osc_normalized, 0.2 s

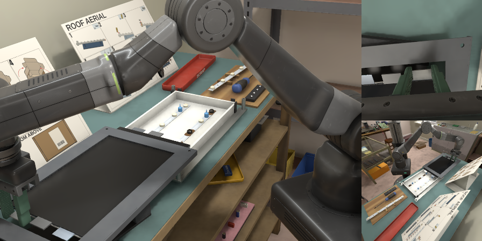R 148 691 61, -2 3 -100, 78 63 0, 34. Base. Camera -507 599 549, 83 -30 -47, -36 -93 -4

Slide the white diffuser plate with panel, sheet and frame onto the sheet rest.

[-0.104, 0.125, -0.014, 0.000, 0.000, 0.000, 0.56, 0.000, 0.000, 0.000]
